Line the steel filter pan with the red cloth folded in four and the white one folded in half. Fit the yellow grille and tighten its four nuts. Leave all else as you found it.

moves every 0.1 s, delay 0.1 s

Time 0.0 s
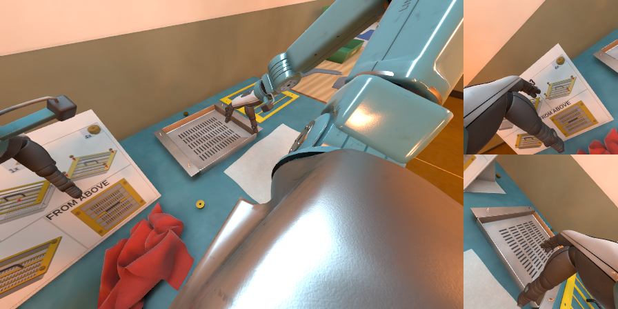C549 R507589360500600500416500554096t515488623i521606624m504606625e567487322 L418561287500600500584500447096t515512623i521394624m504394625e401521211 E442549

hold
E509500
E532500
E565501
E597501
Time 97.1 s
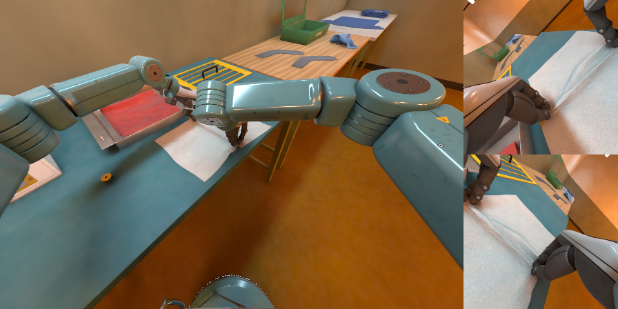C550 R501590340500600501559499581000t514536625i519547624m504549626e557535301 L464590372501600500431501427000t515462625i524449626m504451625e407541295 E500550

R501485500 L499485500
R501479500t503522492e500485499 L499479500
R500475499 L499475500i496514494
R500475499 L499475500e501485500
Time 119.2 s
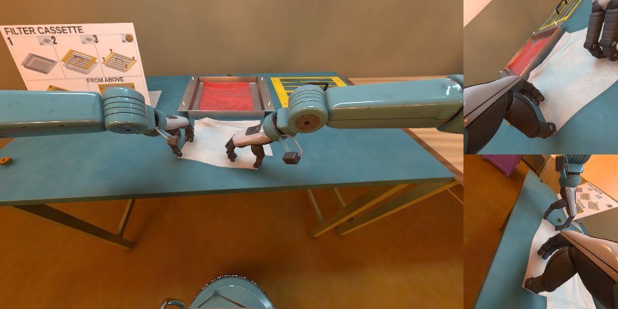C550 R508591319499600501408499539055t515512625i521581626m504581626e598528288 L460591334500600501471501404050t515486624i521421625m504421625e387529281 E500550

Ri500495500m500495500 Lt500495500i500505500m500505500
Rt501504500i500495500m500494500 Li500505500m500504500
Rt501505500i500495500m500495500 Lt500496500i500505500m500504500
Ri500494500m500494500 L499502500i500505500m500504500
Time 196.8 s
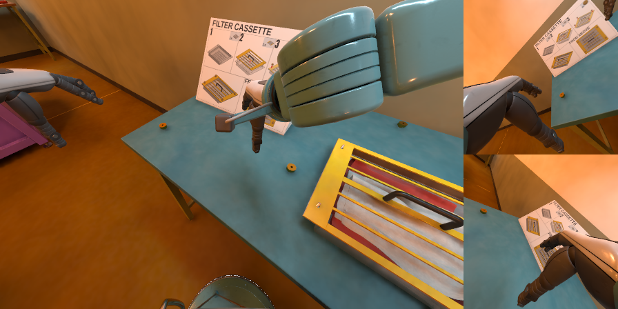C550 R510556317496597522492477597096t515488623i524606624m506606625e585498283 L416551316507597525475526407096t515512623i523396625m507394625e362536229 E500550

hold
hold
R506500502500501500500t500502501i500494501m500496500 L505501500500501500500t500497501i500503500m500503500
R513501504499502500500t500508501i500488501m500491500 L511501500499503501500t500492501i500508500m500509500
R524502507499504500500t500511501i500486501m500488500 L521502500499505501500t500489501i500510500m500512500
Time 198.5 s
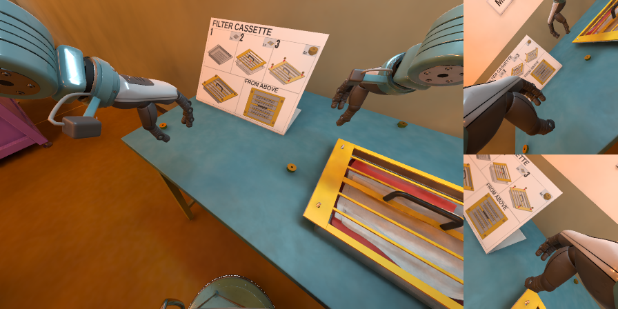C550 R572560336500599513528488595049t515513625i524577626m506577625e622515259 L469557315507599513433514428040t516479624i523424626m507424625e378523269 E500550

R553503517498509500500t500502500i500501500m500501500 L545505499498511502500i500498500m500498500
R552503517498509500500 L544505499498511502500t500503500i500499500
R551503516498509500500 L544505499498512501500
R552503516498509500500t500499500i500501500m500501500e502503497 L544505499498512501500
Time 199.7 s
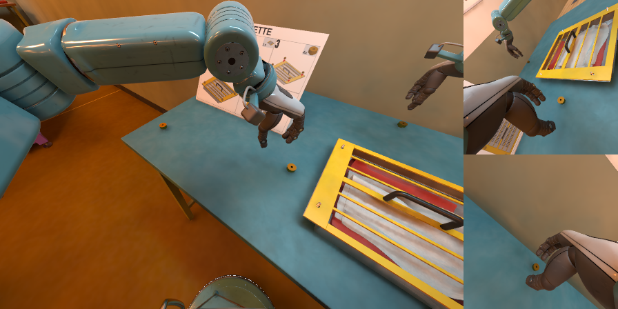C550 R640564356500600501563499578046t515517624i524577625m506577625e622521261 L527564313501600501405501469046t515484624i524423625m506423625e429521299 E500550

R536520512500505500500 L532521499499507501500e534513503
R527526509500503500500 L524527499e524515502
R518528507500502499500 L517528500500502500500
R510522504 L510522499
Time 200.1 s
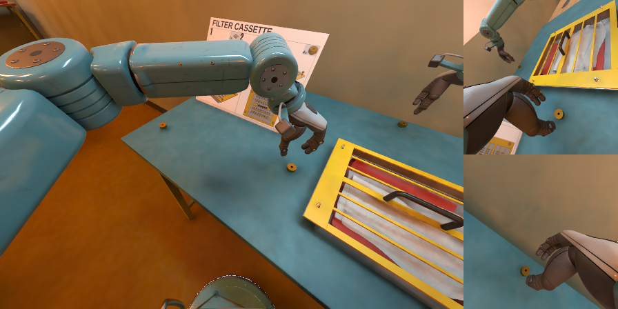C550 R654573360499600500568501573046t515517624i524577625m506577625e616525272 L539573312499600500403499477046t515484624i524423625m507423625e443526300 E500550

R505515502 L506515500
R503507501 L503507500
hold
hold
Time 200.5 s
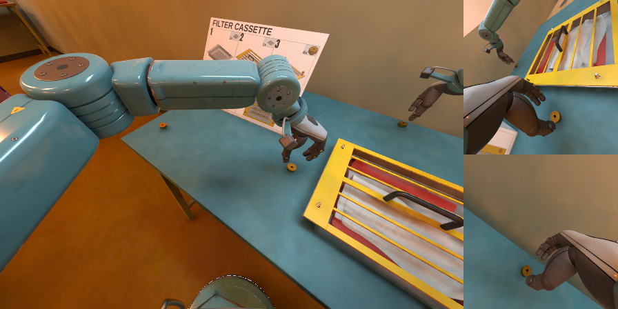C550 R657579361500600500568500573046t515517624i524577625m506577625e614529275 L542579312499600500402499478046t515484624i524423625m507423625e446530300 E500550

L499500500
hold
R500502500 L500502500
R500505500 L500505500
R500510500 L500510500
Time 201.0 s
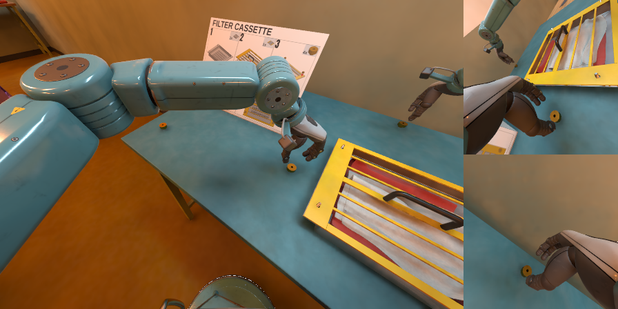C550 R656579361500600500568500573046t515517624i524577625m506577625e614529275 L542579312500600500402500478046t515484624i524423625m507423625e446530300 E500550

R500513500 L500513500
R500516500 L499516500
R501517500 L499517499
R501516501 L499516499
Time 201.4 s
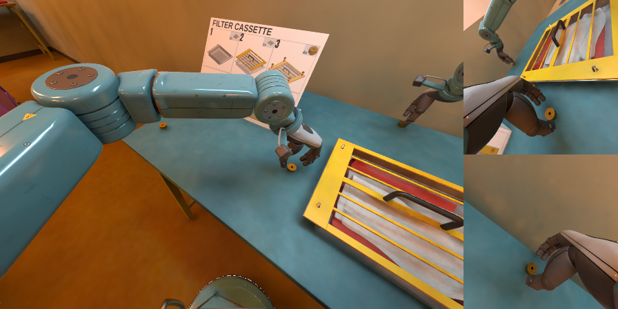C550 R656585361500600500568500573046t515517624i524577625m506577625e614532275 L541585312500600500402499478046t515484624i524423625m507423625e446533300 E500550

R500513501 L500513500
R500510500 L500510500
R500507500 L500507500e500500500
R500505500 L500504500
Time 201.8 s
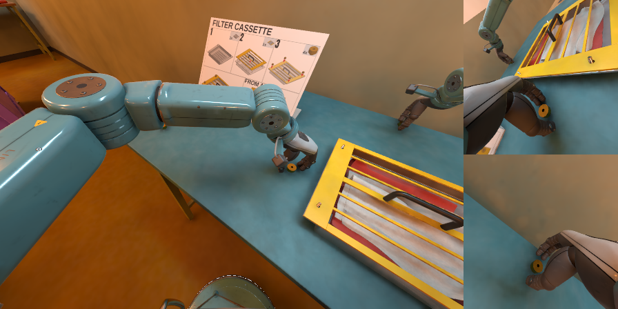C550 R657590361500600500568500573046t515517624i524577625m506577625e614535275 L541590312500600500402500478046t515484624i524423625m506423625e446536300 E500550

R500503500 L500504500
L500504500500500500500
Rt500499500
hold
Li501499500
Rt500502500i500497500m500498500 Lt500497500i500502500m500502500
Rt500505500i500495500m500495500 L500503500t500495500i500504500m500504500
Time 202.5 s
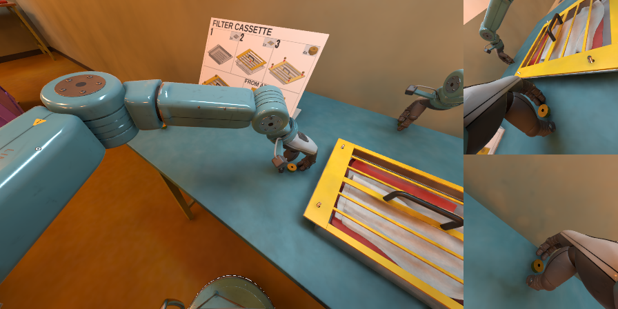C550 R657590361500600501568500573046t515517624i524577625m506577625e614535276 L541590312500600500402500478046t515484624i524423625m507423625e446535301 E500550

R500502500 L500502500m500504500
R501500500i500495500m500495500 L500501500t500495500i500505500m500504500
R501499500t500504500i500495500m500495500 L500499500t500495500i500504500m500504500
R501498500t500504500i500495500m500495500 L500498501i500504500m500504500
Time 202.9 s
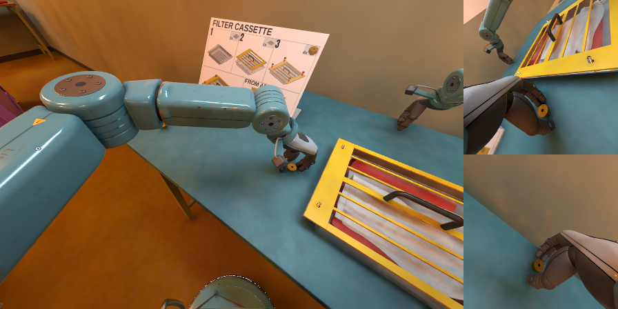C550 R657590361500600500568500573037t515520624i524572625m506572625e614535275 L541590312500600500402500478039t515481624i524427625m506427625e446535301 E500550

R500498500500500500500t500504500i500495500m500495500 Lt500496500i500504500m500504500
Rt500504500i500495500m500495500 L500498500t500496500i500504500m500504500
Rt500504500i500495500m500495500 Lt500496500i500504500m500504500
Rt500504500i500495500m500495500 L500500500t500496500i500504500m500504500
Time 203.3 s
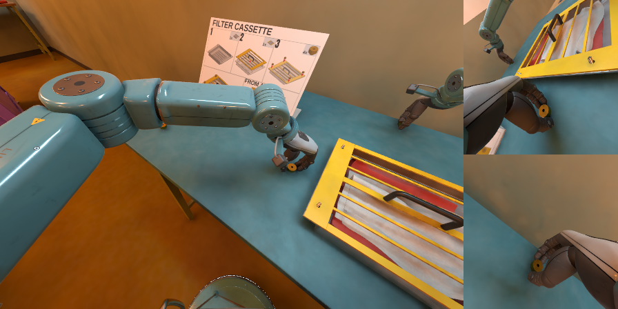C550 R657590361500600500568500573026t515525624i524566625m506566625e614535275 L541590312500600500402500478029t515476624i524432625m506432625e446535300 E500550

Rt500505500i500495500m500495500 Lt500496500i500504500m500504500
Rt499500500i500495500m501500500 Lt500496500i500504500m500504500
Rt500502500i500499500m500499500 Lt500495500i500505500m500504500
Rt501508498i499498499m500497499 Lt500501500i500505500m500499500
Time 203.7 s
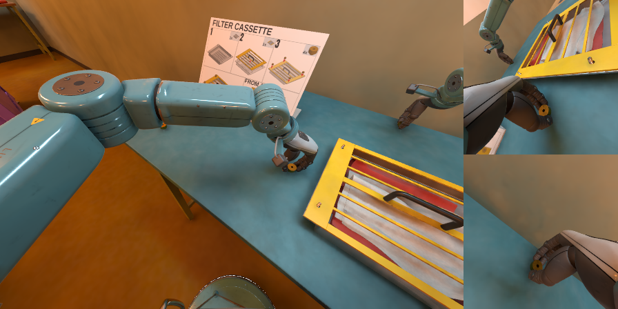C550 R657590361500600500568500573020t515527625i524561626m506562626e614535275 L541589312500600500402500478021t515472625i524437625m506436625e446535300 E500550

R500500500t502514496i499496498m499494497 L500500500t500496499i500501499m500501499
R500497500t501511497i499496498m500495498 L500497500t501490497i499503498m500504498
R500492500t501511497i499495498m500494497 L500493500t501486496i499503498m500506498
R500485500m500494498 L500485500t501490498m500504499
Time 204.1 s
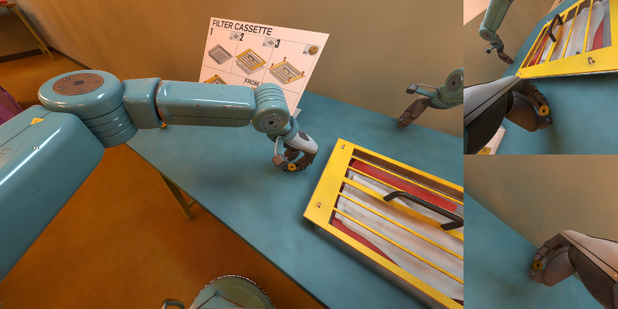C550 R657589361500600500568500573018t516529624i524561625m506562625e614534275 L541589312500600500402500478019t515472624i524438625m507437625e446535300 E500550

R500478500 L499478500t501490497i499505499m499505498
R499472498e501485498 L498472499m499506498
R497467497e502482495 L496467499t501489497
R495464494e505482491 L493464498
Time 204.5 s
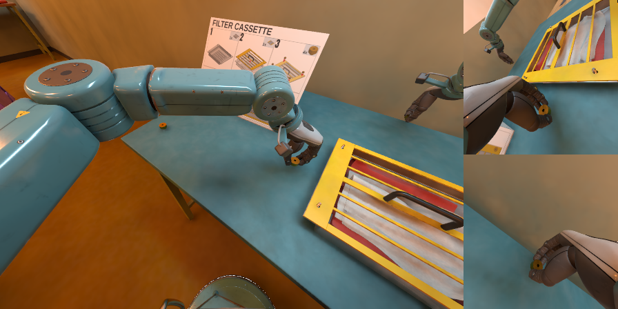C550 R656581361500600500568500573018t516529624i524561625m506562625e614530274 L541581312500600500402500478018t515470624i524438625m506437625e445531300 E500550

R493464492e506481489 L491464497
R493467492 L490467498i499506498
R494471493 L490471498t501488497m500506498
R495479495 L493479498
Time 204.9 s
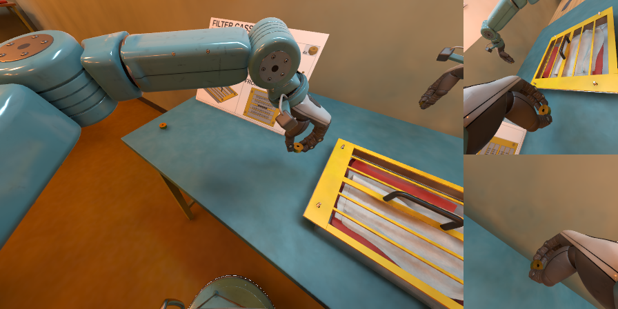C550 R654566358500600500568500573018t516529624i524561625m506562625e617523270 L537566311500600500402500478018t515470624i524438625m506437625e442523299 E500550

R496487497 L496486499
R498494499 Lm500507497
Lt501487496
L500500500i499506498
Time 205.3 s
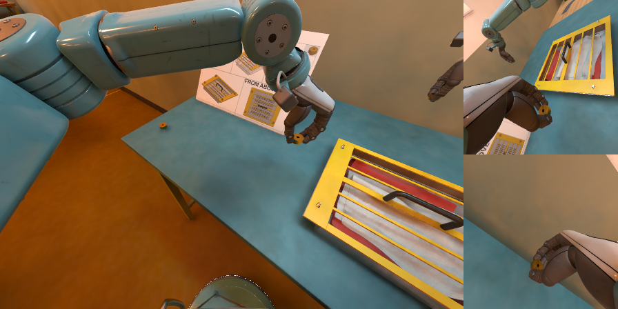C550 R652559357500600500569500573018t516529624i524561625m506562625e617520268 L535559311500600500402500478017t515470624i524438625m506437625e440520299 E500550

Lt501486496
L499500500
R496500499500498500500 L497500501500498500500i499507498
R490500498500496500500 L493500502500495500500e494495499
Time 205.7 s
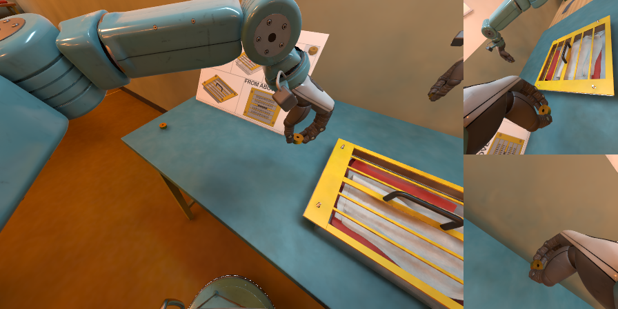C550 R652559357500600500568500573018t516529624i524561625m506562625e617520268 L535559311500600500403500478017t515470624i524438625m506437625e440520299 E500550

R481500496500493500500 L487500504500491500500e487492498
R473501494500490500500 L481501505500487500500e480491497
R466501492500487500500 L476501506500484500500e477490496
R462501491500485500500t500511497 L472501508500482500500
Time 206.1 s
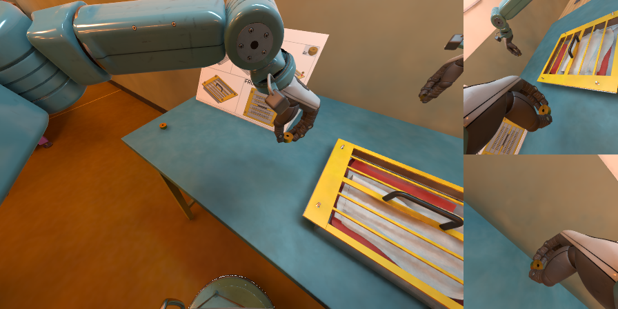C550 R643560355500600500559499581018t516529624i524561625m506562625e620520264 L529560313500600500407500463017t515470624i524438625m506437625e435518298 E500550

R460500491500485501500t500513497i499494499m499493497 L471500508500482500500
R459501492499485501500t500514496i499493498m499492496 L471501508500482500500
R459500492499484500500t500515496 L472501508500481501500
R459501492500484500500e503498492 L471501508500481501500
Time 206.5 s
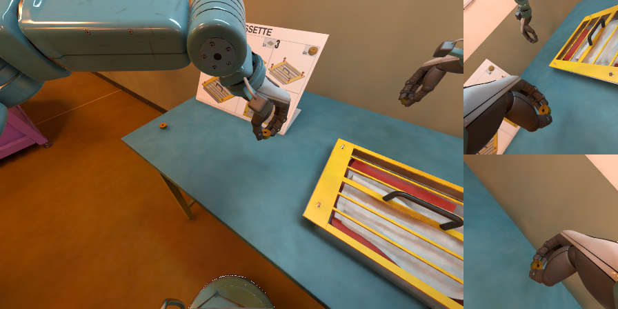C550 R626560351500600500539500592017t515529624i524560625m506562625e624522257 L516560316500600500421500439017t515470624i524438625m506437625e425514296 E500550

R459500491500484501500 L471500508500481500500
R460501491500485501500 L471500508500481500500e483492492
R460501492500485501500 L472501508500481501500e485491492
R460501492500484500500 L472501508500481501500e487494493
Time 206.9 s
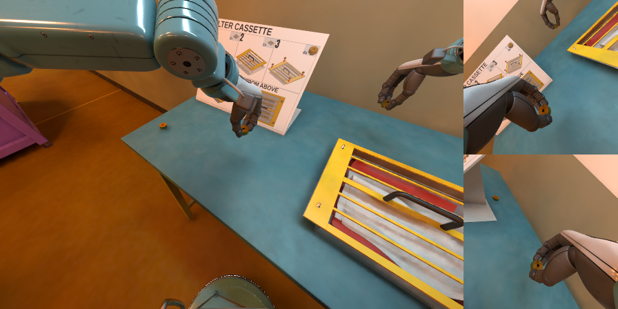C550 R608561348500600501517499599017t515529624i524560625m506562625e626521254 L504560320500600500441500419017t515470624i524438625m506437625e417512293 E500550

R459501492499484500500 L471501508500481500500e486496493
R459501492499485501500 L471501508500481500500
R460500491500485501500 L472501508500481500500
R460501491500484500500 L472501508500482501500
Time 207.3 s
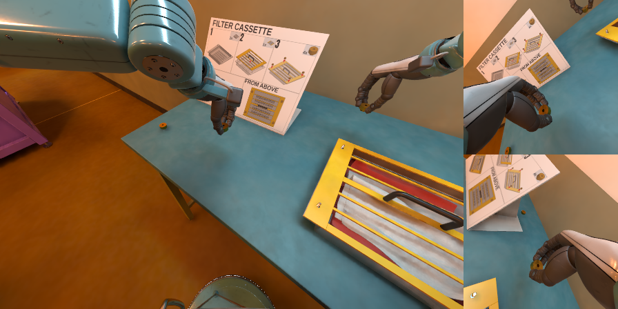C550 R591561344500600500494500600017t515529624i524560625m506562625e625521255 L491561323500600500466500406017t515470624i524438625m506437625e410509290 E500550

R460501492500484500500 L472501508500482501500
R459501492500485500500 L471501508500481500500
R460500492500485501500 L471501508500481500500e490496493
R460501491499484501500e492493511 L471501508500481500500
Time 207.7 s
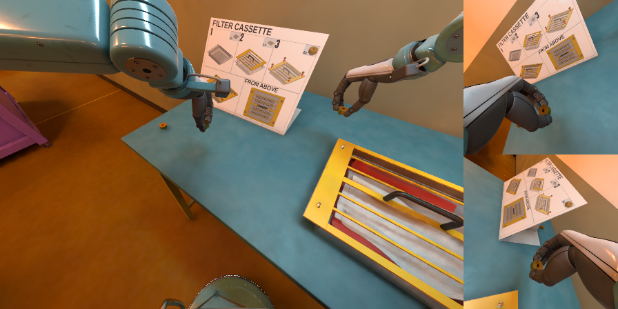C550 R573561341500600501471500596017t515529624i524560625m506561625e624520258 L479561327500600500493500400017t515470624i524438625m506437625e406509288 E500550

R460501491500484500500e491493512 L472500508500481501500
R459500492500485500500e489492514 L472500508500481501500
R459502492500485500500 L471501508500481500500
R461501492500485500500 L471501508500482500500
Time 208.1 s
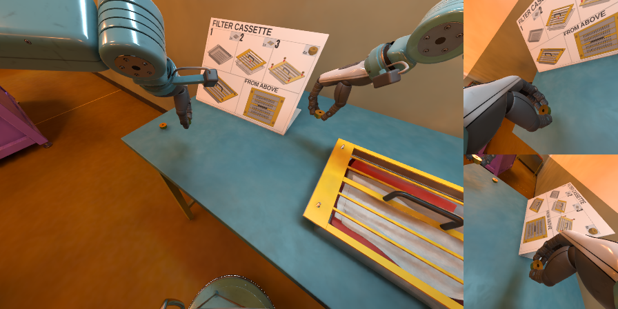C550 R556562337500600500450500587017t515529624i524560625m506561625e620517263 L467561330500600500521500402017t515470624i524438625m506437625e402508285 E500550

R464500492500486501500 L475501507500484500500
R469501494500488501500 L479501506500486501500
R478501496500492500500 L485501504500489501500
R487500497500495500500 L490500503500493500500
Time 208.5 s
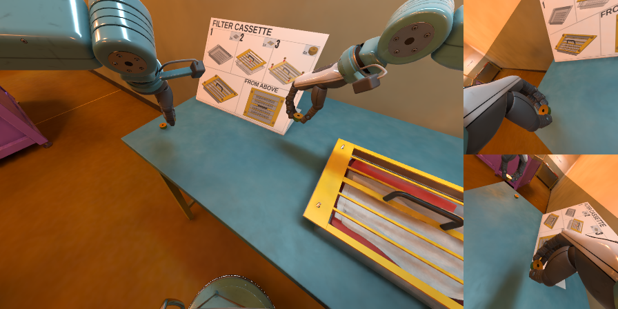C550 R541562334500600500434500575017t515529624i524560625m506561625e614516270 L457562333500600500543500410017t515470624i524438625m506437625e399509284 E500550

R494499498 Lt500486496m500508497
R498500499500499501500 L499500500
R500500500
hold
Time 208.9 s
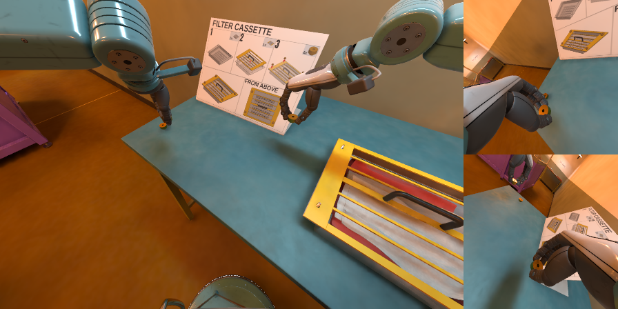C550 R539562333500600500432500573017t515529624i524560625m506561625e613516272 L455562334500600500547500412017t515470624i524439625m507437625e399509284 E500550

hold
hold
R500498500 L500497500
R500492499e500503501 L500492499e499504502
R500484499e500504502 L500485499501500500500e498506503
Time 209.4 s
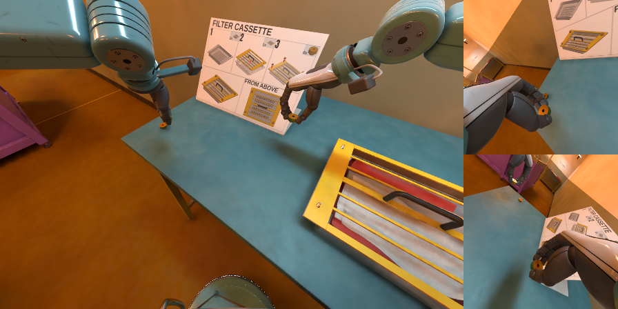C550 R539562334500600500432499573017t515529624i524560625m506561625e613516272 L455561334500600500547500412017t515470624i524439625m507437625e399509284 E500550

R500479499e499499500 L500479499e499501501
R500475499e497496501 L500475499e502497499
R500472500e496494501 L500472500e503494499
R501476500501500499500e496492500 L500476500e503493499
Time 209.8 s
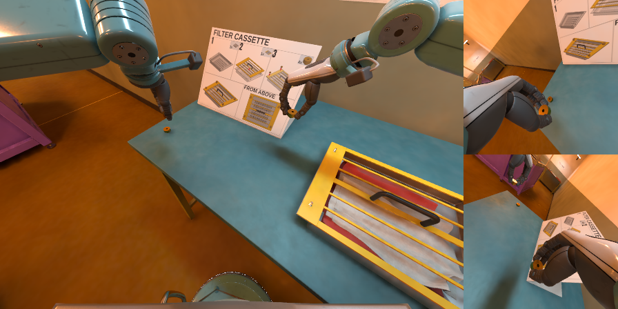C550 R539560337499600501432499573017t515529624i524560625m506561625e613525276 L455560337500600501547501412017t515470624i524439625m507437625e398519288 E500550

R500481500e497491499 L500481500e503493498
R500480500500500500500e496489499 L500480500e503491498
R500480500e496489499 L500480500e503490498
R500484500e497490499 L500484500e503491498
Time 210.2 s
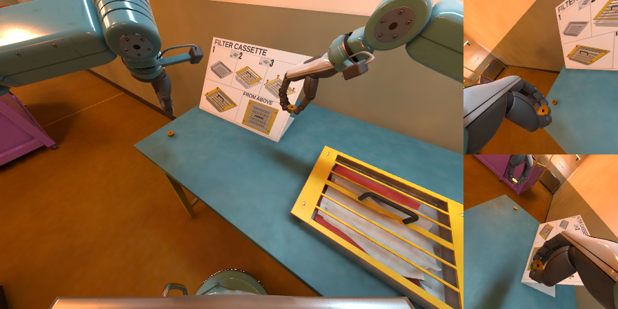C550 R539560341500600501432499573017t515529624i524560625m506561625e611528279 L455559341500600501547500412017t515470624i524439625m507437625e399523291 E500550

R500486501e497492499 L500486500e503493498
R500484500m500493498e496490499 L500483500e503492498
R499481500e495490499 L500481500e504491498
R500479500e494490500 L500480500e505492498
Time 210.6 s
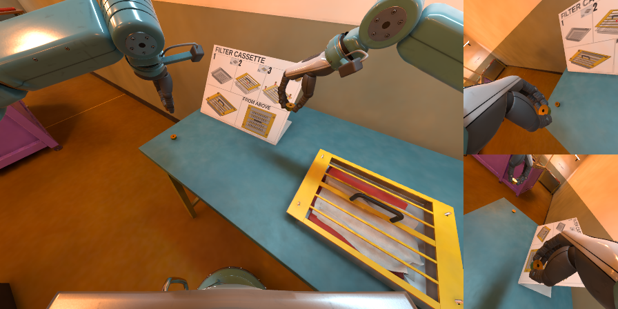C550 R539560344500600501432499573017t515529624i524560625m506562625e610533283 L455560344500600501547500412017t515470624i524439625m507437625e401528293 E500550

R500480501e494490500 L500480501e506493499
R500485501e494494500 L500484501e506497499
R500491501e494499500 L500491501e506502499
Re495504501 L500497501e505507501
